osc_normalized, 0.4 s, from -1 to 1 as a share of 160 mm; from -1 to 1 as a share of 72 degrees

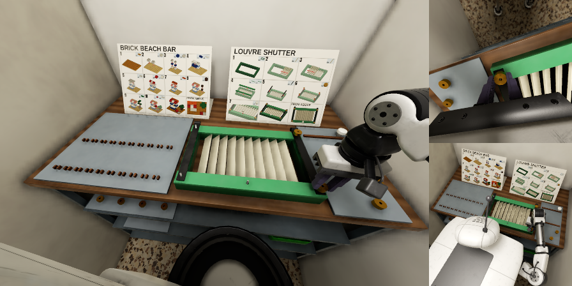R 493 -218 892, 0 0 -100, -2 100 0, 25. Base. Camera 249 18 1240, 68 16 -72, 22 -97 0

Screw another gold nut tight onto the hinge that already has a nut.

[0.000, 0.000, 0.000, 0.001, -0.005, -0.676, 0.72, 0.000, 0.000, 0.000]
